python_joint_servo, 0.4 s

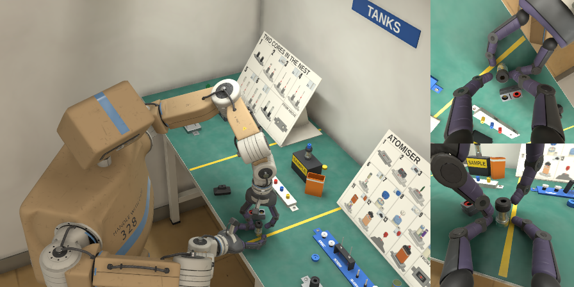R joints 93 -7 -135 97 24 -52 -168, 434 151 10, 61 73 -31, 76 -64 0, 34, tips 0 -26 146, 0 25 146. L joints 118 12 -112 86 -75 25 161, 437 155 49, 0 0 -100, -100 4 0, 35, tips 0 26 146, 0 -25 147. Torso joints 367. Base. Camera 540 -931 1227, -17 76 -62, 98 21 -1
right.servo_j([1.615, -0.124, -2.362, 1.696, 0.421, -0.900, -2.927])
right.gripper.move(0.034)
right.move_thumb(0.000, -0.026, 0.146)
right.move_index(0.000, 0.025, 0.146)
left.servo_j([2.061, 0.207, -1.960, 1.503, -1.303, 0.429, 2.807])
left.gripper.move(0.035)
left.move_thumb(0.000, 0.026, 0.146)
left.move_index(0.000, -0.025, 0.147)
torso.move(0.367)
base.move(0.000, 0.000, 0.000)

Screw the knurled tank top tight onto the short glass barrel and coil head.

right.servo_j([1.615, -0.123, -2.364, 1.697, 0.424, -0.900, -2.928])
right.move_thumb(0.000, -0.025, 0.146)
left.servo_j([2.073, 0.207, -1.979, 1.514, -1.281, 0.438, 2.870])
left.gripper.move(0.028)
left.move_thumb(0.000, 0.021, 0.146)
left.move_index(0.000, -0.020, 0.147)
